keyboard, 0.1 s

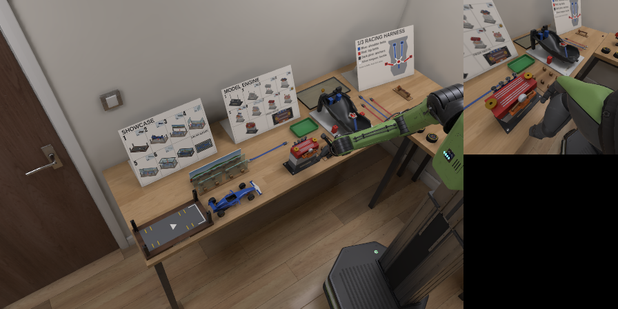R 400 1305 1067, -49 87 3, 55 27 79, 37, tips 15 11 125, 15 83 126, 6 43 74, -10 40 66. Base. Camera 1447, 0 77 64, 100 0 0

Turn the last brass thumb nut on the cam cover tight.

> a1 f4 s23 k3 e1 j2 z3
